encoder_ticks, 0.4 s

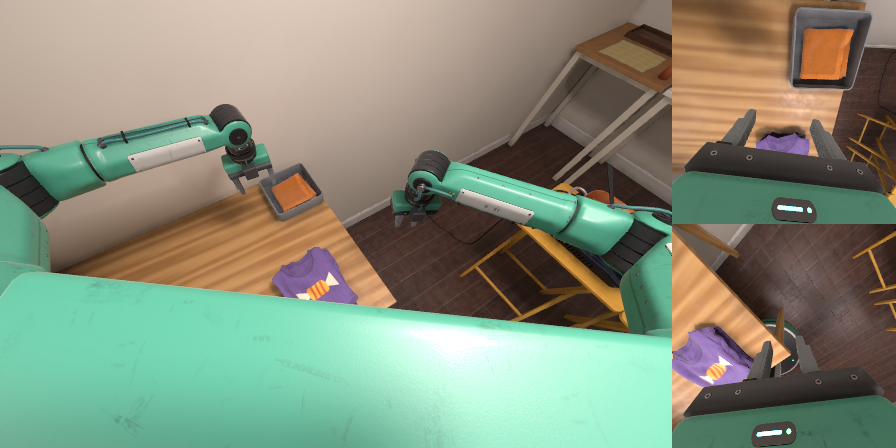R joints 58 38 -82 106 -118 85 59, 512 -149 220, 0 0 -100, 13 -99 0, 34. L joints 64 51 -81 100 71 -80 78, 572 281 256, 2 -2 -100, 48 -88 3, 80. Torso joints 882. Base. Head 6 60. Camera 123 8 856, 49 5 -87, 10 -99 0
2702,2483,1120,3253,710,3015,2721,34,2775,2630,1124,3191,2859,1141,2940,80,882,0,0,2048,2115,2730

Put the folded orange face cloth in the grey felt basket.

2702,2483,1120,3252,709,3015,2721,34,2774,2712,1115,3367,2857,1113,2996,86,883,0,0,2048,2115,2730
